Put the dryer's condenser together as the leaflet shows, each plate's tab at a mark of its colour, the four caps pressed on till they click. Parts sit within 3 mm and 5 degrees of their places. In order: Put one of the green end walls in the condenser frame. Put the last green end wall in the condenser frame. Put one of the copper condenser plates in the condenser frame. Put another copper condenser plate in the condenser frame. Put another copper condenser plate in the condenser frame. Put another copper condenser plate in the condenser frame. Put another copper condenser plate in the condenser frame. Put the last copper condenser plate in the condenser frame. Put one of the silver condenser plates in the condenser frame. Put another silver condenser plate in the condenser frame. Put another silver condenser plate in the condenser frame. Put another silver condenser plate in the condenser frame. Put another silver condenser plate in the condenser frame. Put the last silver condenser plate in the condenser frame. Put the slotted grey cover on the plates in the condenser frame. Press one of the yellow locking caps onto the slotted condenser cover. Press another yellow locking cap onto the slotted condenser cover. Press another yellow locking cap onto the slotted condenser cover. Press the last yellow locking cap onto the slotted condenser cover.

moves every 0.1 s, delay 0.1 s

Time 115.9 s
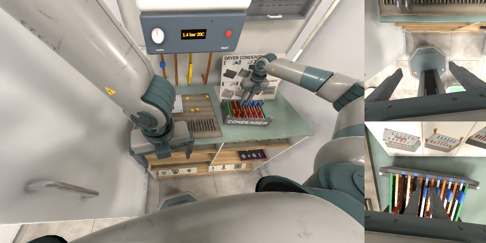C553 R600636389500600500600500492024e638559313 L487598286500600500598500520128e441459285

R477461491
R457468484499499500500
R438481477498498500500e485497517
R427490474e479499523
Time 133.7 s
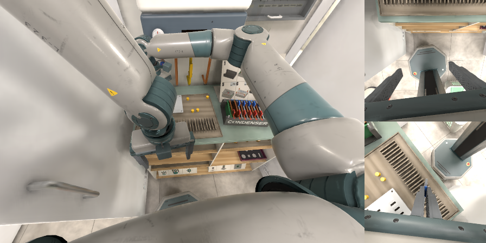C553 R487606353524596484445500417006e555534353 L487599285500600500598500520128e443459285

R551498527499448498500e534481497
R552498528500448498500e541486496
R553498528500448498500
R555498529500448498500
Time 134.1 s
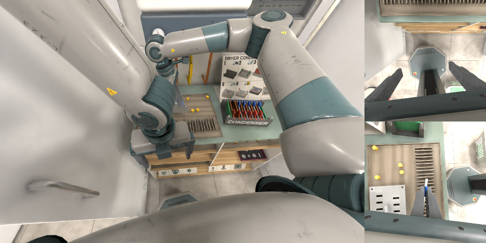C553 R504606362531595501501500400006e569528351 L487599286500600500598500520128e443459285

R557498529500448498500
R561498530501448498500
R566498529501449498500
R570498528501452498500
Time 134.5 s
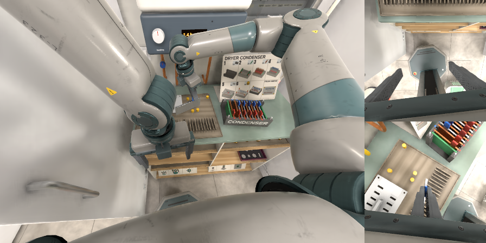C553 R523606372526595519557500418006e592528346 L487599285500600500598500520128e442459285

R573498526501456499500
R575498524501461499500
R576498522501465499500
R576499521501469499500
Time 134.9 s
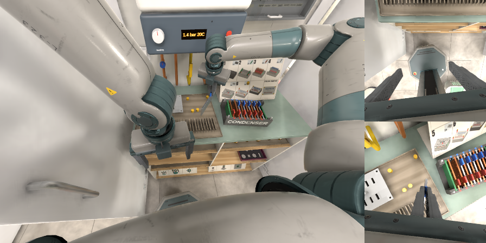C553 R548605381514594530590500455006e620531331 L487599286500600500598500520128e442459285

R577499520501473499500
R576501519501477499500
R567509516501483499500
R554517512501489499500
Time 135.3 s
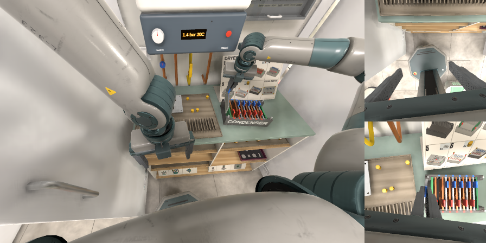C553 R573606388505594533599500484006e639537313 L487599286500600500598500520128e441459285

R534515507501494499500
Re507501491
R505502501
R500499499
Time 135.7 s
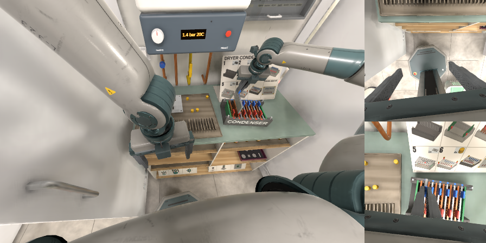C553 R584611390503594534600500492006e643539308 L487599286500600500598500520128e441459285

hold
hold
R499509498
R499519498
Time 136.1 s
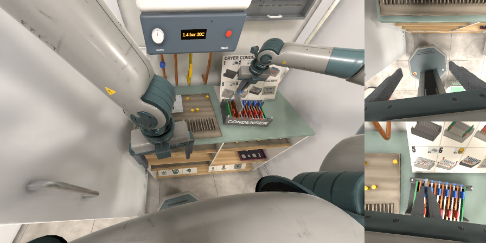C553 R585611390503594535600500492006e643539308 L487598286500600500598500520128e441459285

R498525498
R498522498
R499516497
R499512495500499501500
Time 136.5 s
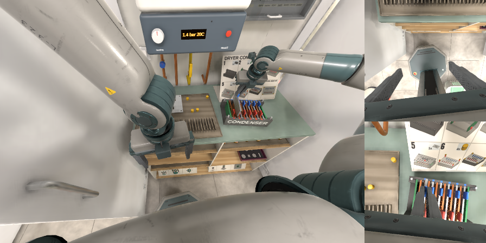C553 R584618390503594534600499492006e643541309 L487598286500600500598500520128e441459285

R499515498496500501500
R499522501492500501500
R499531502
R499535501495500500500
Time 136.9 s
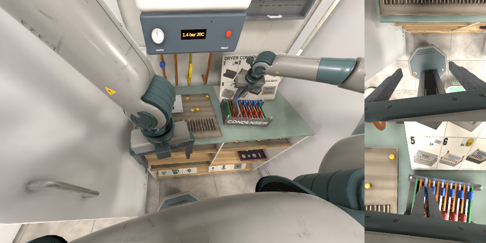C553 R584623390502595532600500492006e642542310 L487598286500600500598500520128e441459285

R500531499
R500523499
R500513498
hold
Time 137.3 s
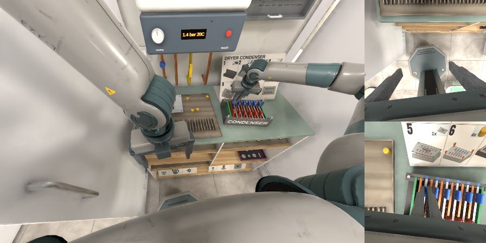C553 R584635390502596527600500492006e639546313 L487598286500600500598500520128e441459285

hold
hold
R499500499500500500518
hold
